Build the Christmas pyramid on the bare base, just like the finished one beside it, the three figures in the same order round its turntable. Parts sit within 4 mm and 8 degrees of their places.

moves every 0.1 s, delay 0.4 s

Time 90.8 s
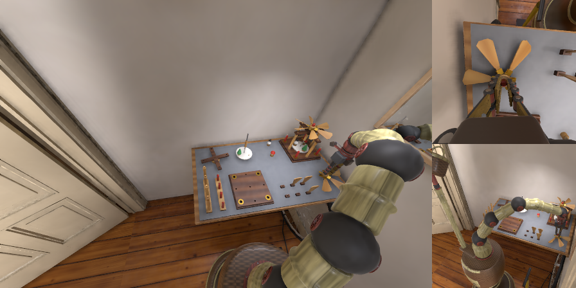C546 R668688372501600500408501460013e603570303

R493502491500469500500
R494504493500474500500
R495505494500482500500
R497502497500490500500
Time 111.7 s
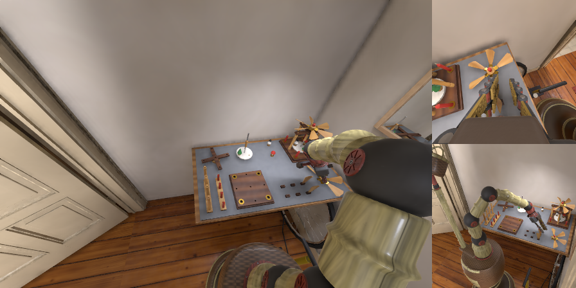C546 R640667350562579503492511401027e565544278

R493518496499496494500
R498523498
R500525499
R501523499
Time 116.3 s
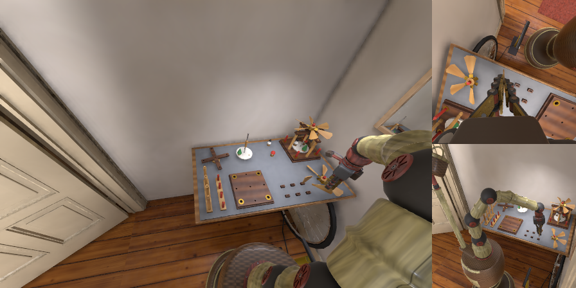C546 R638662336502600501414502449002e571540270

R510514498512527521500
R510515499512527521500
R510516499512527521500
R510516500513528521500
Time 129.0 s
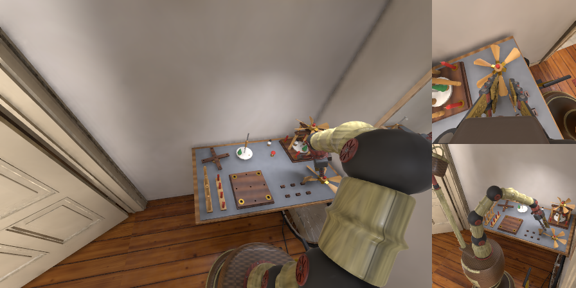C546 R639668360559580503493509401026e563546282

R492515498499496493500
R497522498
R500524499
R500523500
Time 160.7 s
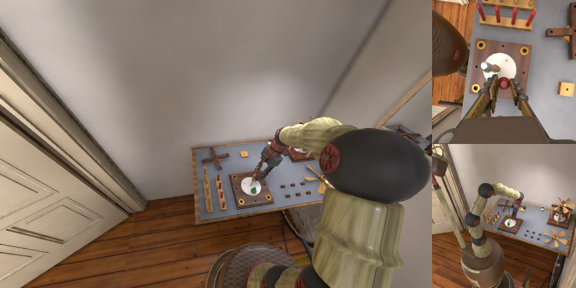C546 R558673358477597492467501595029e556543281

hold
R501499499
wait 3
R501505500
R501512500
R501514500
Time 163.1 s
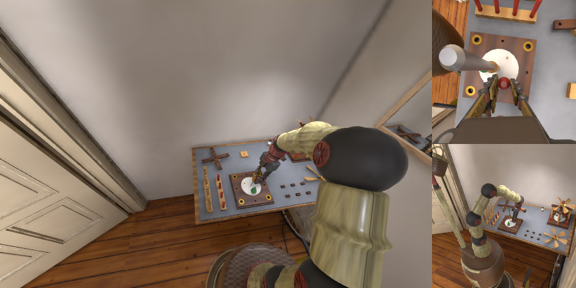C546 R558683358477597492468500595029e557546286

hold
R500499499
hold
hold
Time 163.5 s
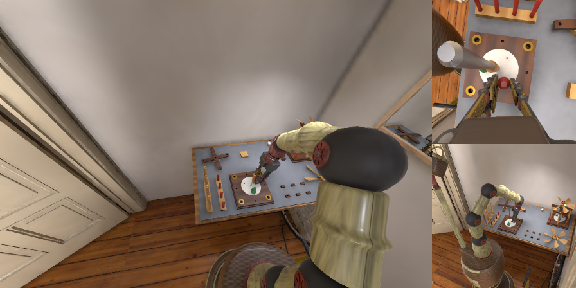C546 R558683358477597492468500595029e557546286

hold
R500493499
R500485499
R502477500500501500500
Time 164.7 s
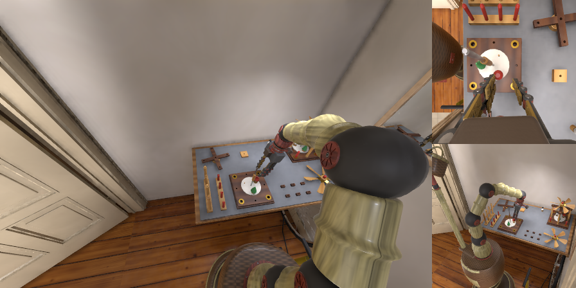C546 R563669366477597496484500599043e557543283

R524499549501530500500
R524500549502530500500
R524500549502530499500
R525499549501530499500
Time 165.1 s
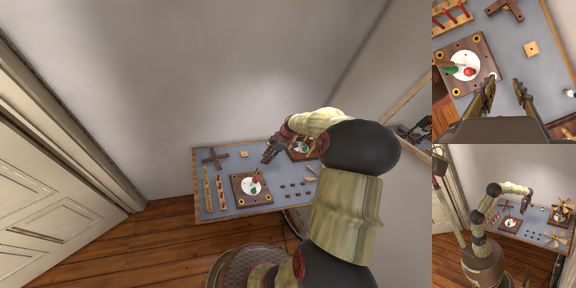C546 R574668389477597506531501595043e564549296

R524499550501530500500
R524500549502530500500
R524500548502529499500
R522501544501527499500
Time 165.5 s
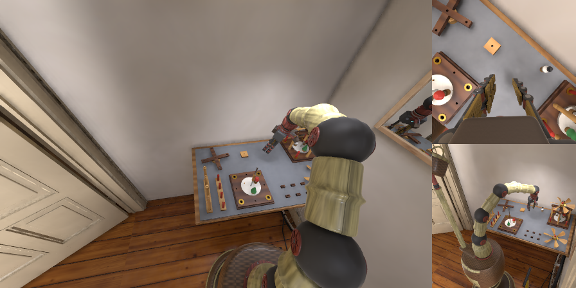C546 R585669410483597515569501572043e568557308

R519503539501524499500
R514508530502519499500
R510512521502513499500
R505514511501508500500
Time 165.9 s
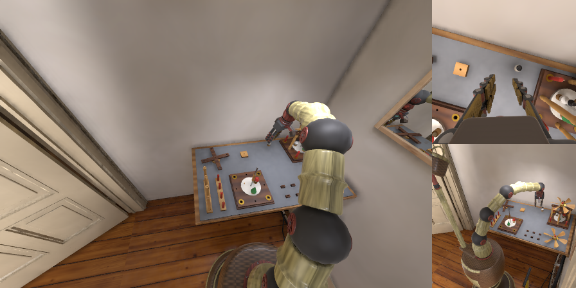C546 R594670429490597521591501541043e571565317

R501512504501503500500
R499507500
hold
R499499499
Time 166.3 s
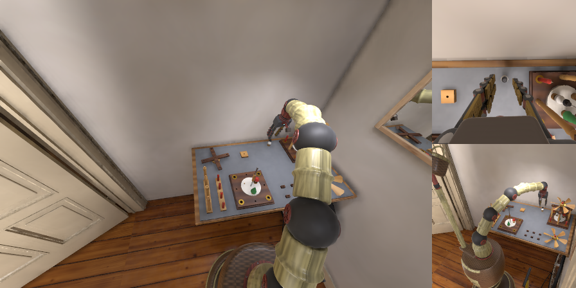C546 R600675440496597523599500517043e573575327

hold
hold
hold
hold
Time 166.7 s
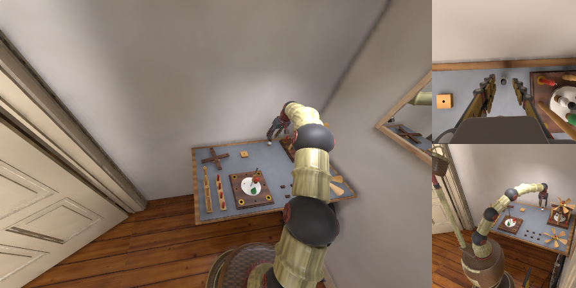C546 R600678441496597524599500516043e574578328

R498497498
hold
hold
hold
R500506497500500500496
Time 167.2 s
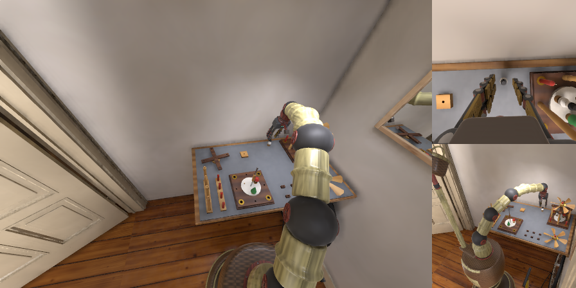C546 R600678441496597524599500516043e573578328

R500514495
R499521495
R499522498
R499523499
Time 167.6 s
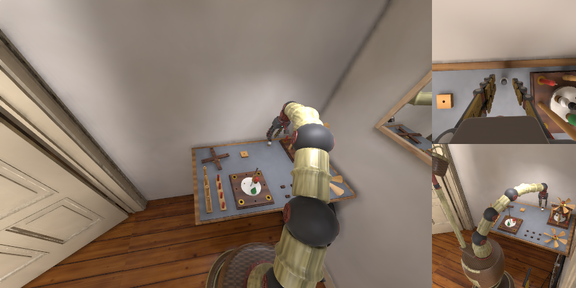C546 R600678441496597524599500516043e573578328

R500521499
R499516498
R499510499
R499503499
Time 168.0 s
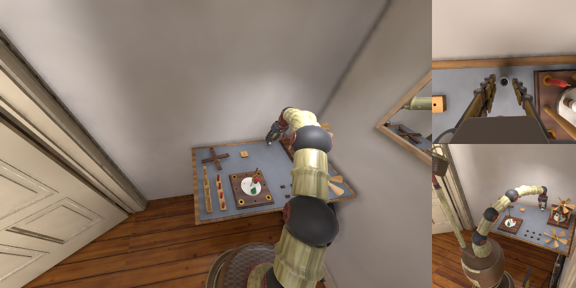C546 R600688440496597524599500516039e574580329

hold
hold
R499498499500500500461
hold
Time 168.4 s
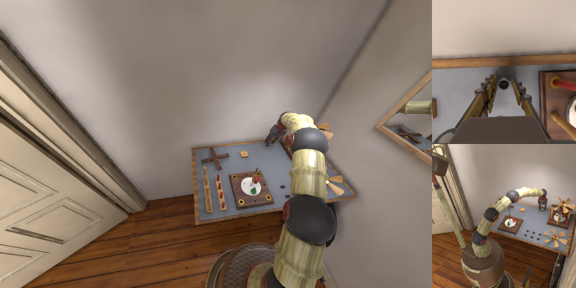C546 R600695440496597524599500516039e574584331

hold
hold
R500498498
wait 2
R499498499
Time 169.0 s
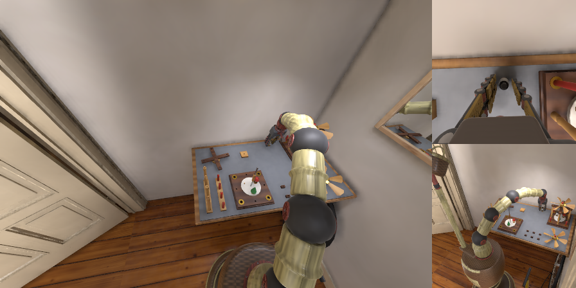C546 R600695440496597524599500516038e574584331

hold
hold
R499494499
R499488499
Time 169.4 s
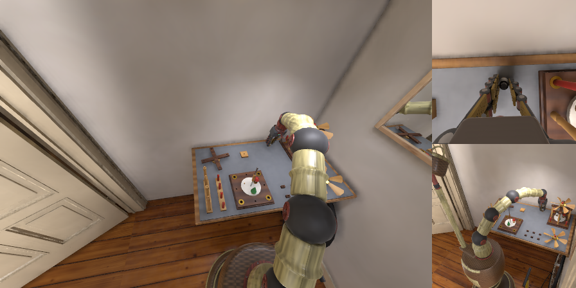C546 R600695440496597524599500516024e575584331

R496481495500503500500
R491476488500506500500
R483476479500512499500
R475479469500518500500
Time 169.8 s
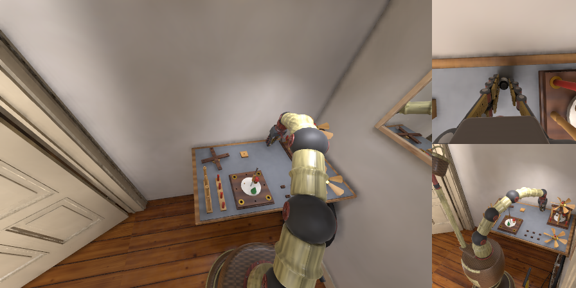C546 R600694440496597524599500516023e574583330

R469484461500523500500
R466486458500525500500
R466488457499526501500
R466489457499526501500
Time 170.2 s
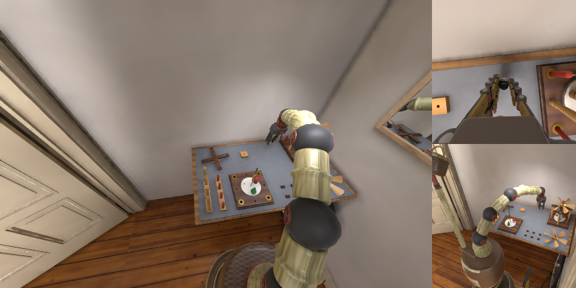C546 R595685434500597524600499502023e568571322

R466489457499526501500
R465489457499526501500
R466488457499527501500
R466489457499527501500
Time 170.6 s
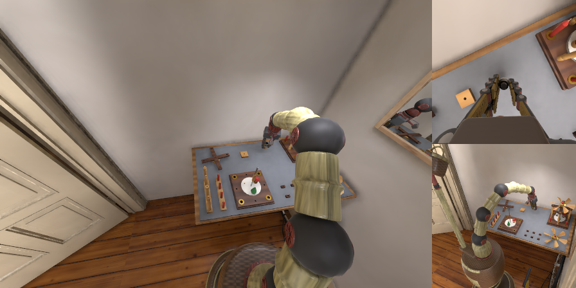C546 R583680419508597524595500470023e561560312

R466489457499526501500
R466490456498526501500
R466489457498527501500
R466489457499527501500
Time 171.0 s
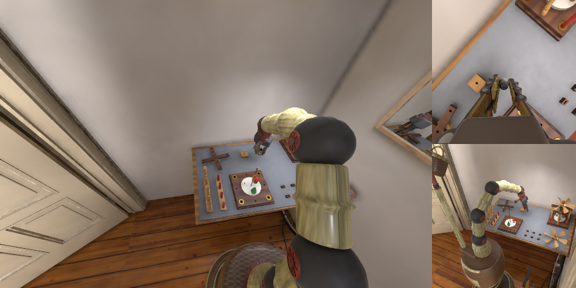C546 R569676401516597520577500436023e552550299

R468490456499526501500
R471491456499525501500
R477494460499522501500
R485498465499517501500
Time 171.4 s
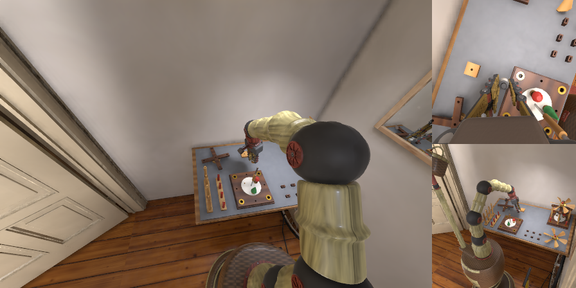C546 R554671382522597512546500411023e545545287

R493504472499512501500
R498511479499508501500
R501515488499505500500
R501514495499502500500
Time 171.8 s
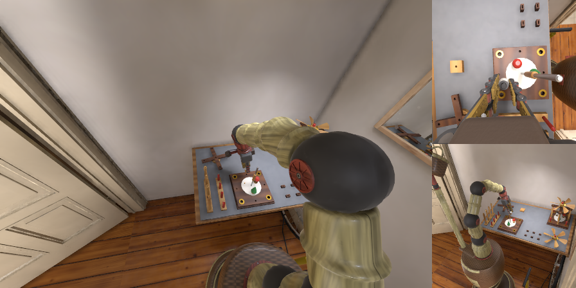C546 R541668363525597503509501400023e541541275

R501508499
R501502499
hold
hold
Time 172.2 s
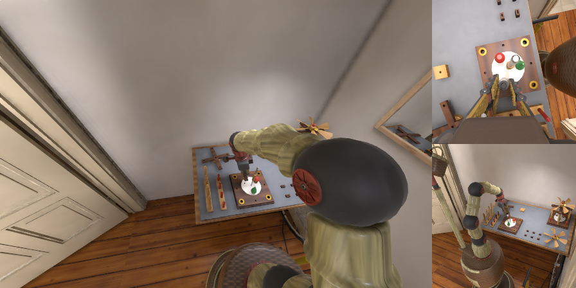C546 R540674355525597499498500400023e540542276

hold
hold
hold
R502499499
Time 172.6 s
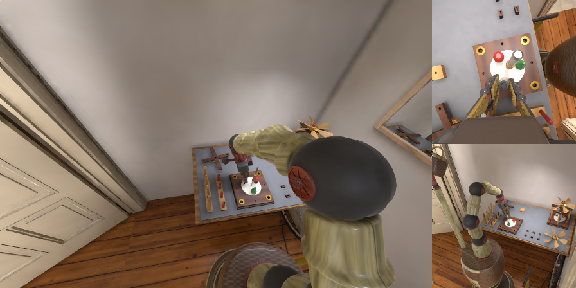C546 R540675355525597499498500400023e541542276

R503499499
hold
hold
hold
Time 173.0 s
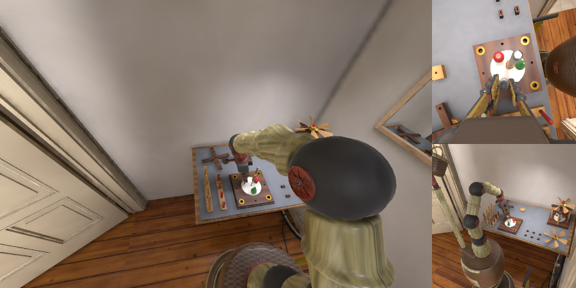C546 R540675355525597499498500400023e541542276

R501506500
R502513500
R502514500
R501510499
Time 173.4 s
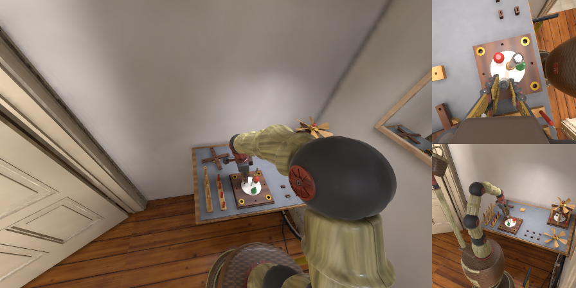C546 R540675355525597499498500400023e541542276

R500506498
R500503498
R502501499
hold
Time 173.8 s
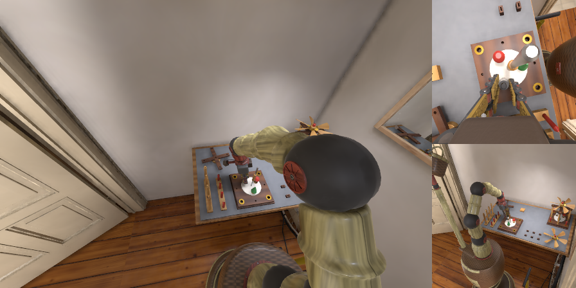C546 R541681356525597499498499400023e540544279

R502501499
R500502499
R500502499
R500502500
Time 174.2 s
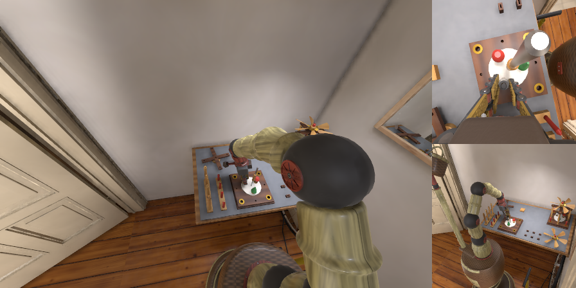C546 R541683356525597499498500400023e540544280

R501502499
R501502499
R501501499
hold
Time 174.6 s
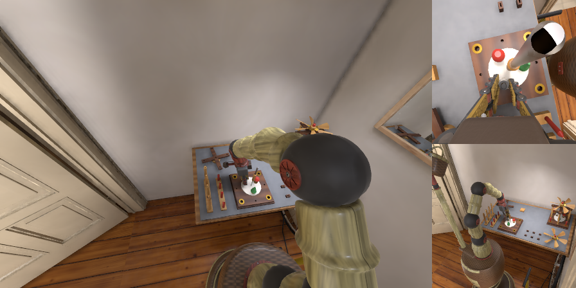C546 R541684355525597499498500400023e540545281

hold
hold
R501499499500500500514
hold
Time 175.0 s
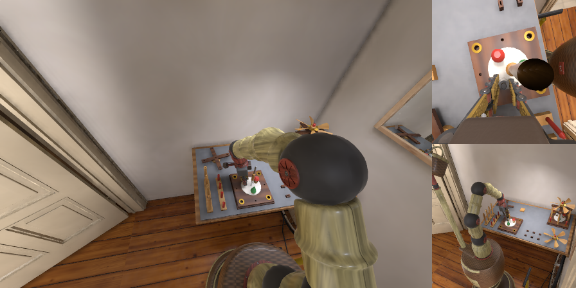C546 R541685356525597499498500400023e540545282

hold
hold
hold
hold
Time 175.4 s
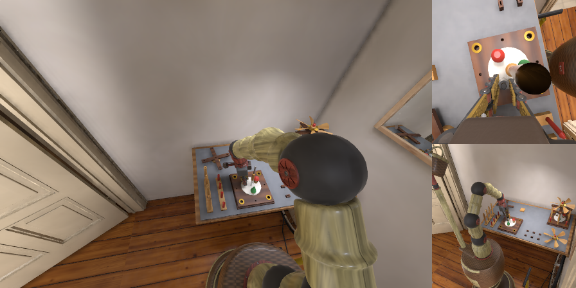C546 R541685356525597499498500400023e540545282

R501497499
R501489499
R501480498500499500500
R498473497500495501500
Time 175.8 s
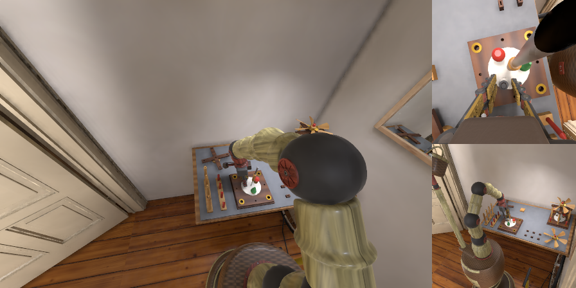C546 R541685356525597499498500400038e539545282

R494472495499490501500
R489476492498483502500
R485483488497476503500
R481489482496469503500
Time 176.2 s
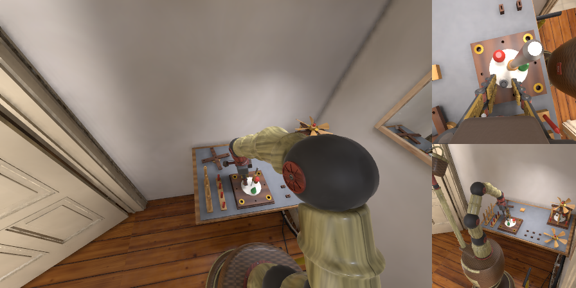C546 R540680355525597500500500400038e540544279

R478491477495465503500
R477493475495463504500
R478494475495462505500
R478496474495462504500
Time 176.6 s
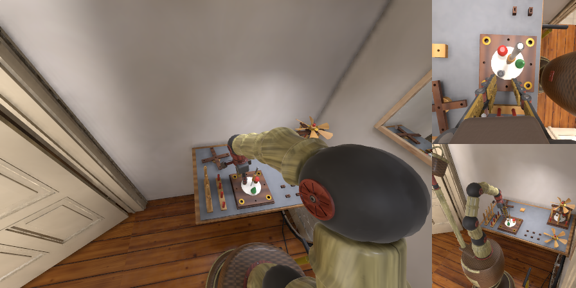C546 R535671352521598504529497404038e541540270

R478497474495462504500
R477497474494463504500
R478498475494465504500
R481500478495469504500
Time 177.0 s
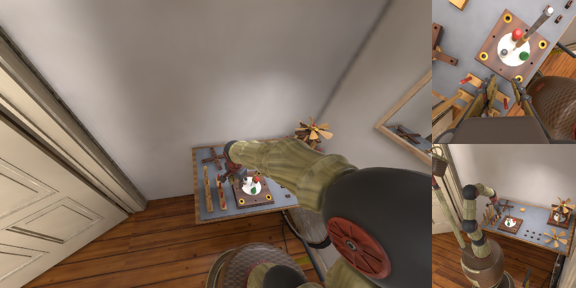C546 R525669341513599506576494435038e543537259

R485502481496473504500
R488506485497478503500
R490512487498483502500
R495524491498490502500
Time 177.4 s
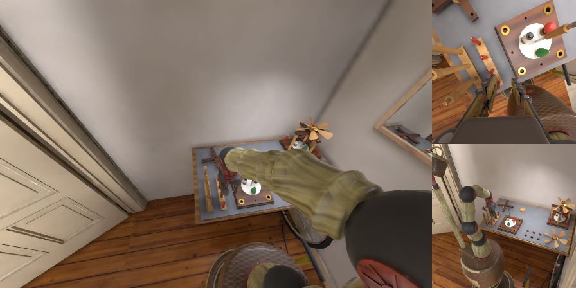C546 R514668330505600503599496489038e544535252

R499532496
R501534499
R501530500
R501522499
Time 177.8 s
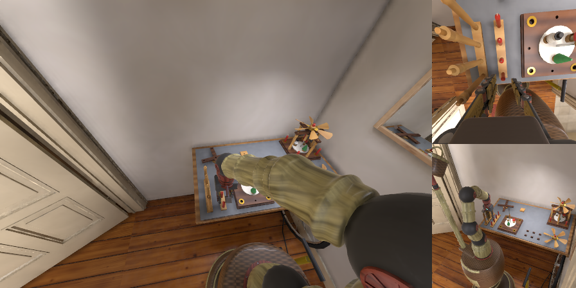C546 R510673325501600501599499514038e544535252

R501512498
R501505498501499500500
hold
hold
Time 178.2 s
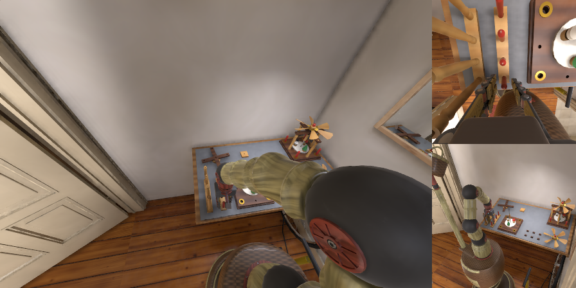C546 R510687325501600499599499515038e539539261

hold
R501498499500500500463
hold
hold
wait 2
